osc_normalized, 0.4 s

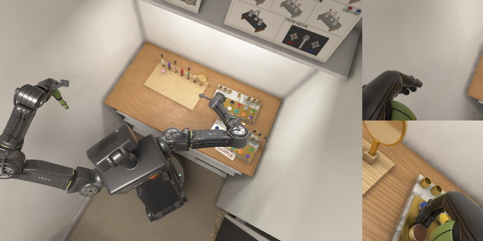R 203 -631 42, -1 0 -100, 52 -85 0, 27, tips 15 26 124, 24 67 125, 6 68 125, -10 43 56, -22 42 51. L 400 128 535, 0 0 -100, -100 0 0, 96, tips 15 12 123, 21 -106 124, 4 -106 125, -13 -107 122, -28 -104 102. Base. Camera -180 -152 1304, 28 -15 -95, -48 -88 0

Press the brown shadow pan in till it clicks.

[-0.002, -0.001, -0.001, 0.000, 0.000, 0.000, 0.15, -0.002, -0.033, 0.001, 0.000, 0.033, 0.000, 0.000, 0.035, 0.001, 0.001, -0.010, 0.034, -0.003, 0.000, 0.018, 0.000, 0.000, 0.000, 0.000, 0.000, 0.000, -1.00, 0.000, 0.000, 0.000, 0.000, 0.000, 0.000, 0.000, 0.000, 0.000, 0.000, 0.000, 0.000, 0.000, 0.000, 0.000, 0.000, 0.000, 0.000]
